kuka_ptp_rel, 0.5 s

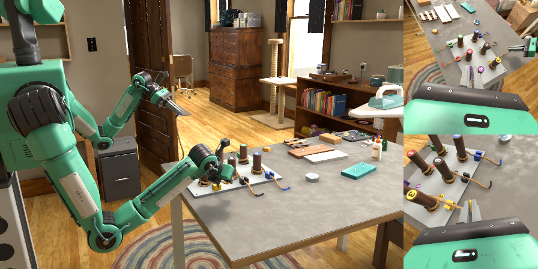R joints 14 1 3 109 26 -82 151, 633 -190 887, 63 40 -67, 53 -85 0, 6. L joints 29 27 -13 127 -134 90 5, 574 180 1069, 63 -45 -63, -59 -81 0, 6. Torso joints 661. Base. Camera 145 -1182 1420, 35 89 -31, 93 -37 -3

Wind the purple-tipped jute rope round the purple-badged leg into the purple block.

R: PTP_REL {A1 -4.02, A2 0.53, A3 1.39, A4 -5.64, A5 2.09, A6 8.33, A7 -5.02}
R: GRIP(0.0)
L: PTP_REL {A1 11.74, A2 0.60, A3 -2.43, A4 3.91, A5 9.91, A6 7.38, A7 7.09}
L: GRIP(0.0)
SET_torso({t1 1.6})
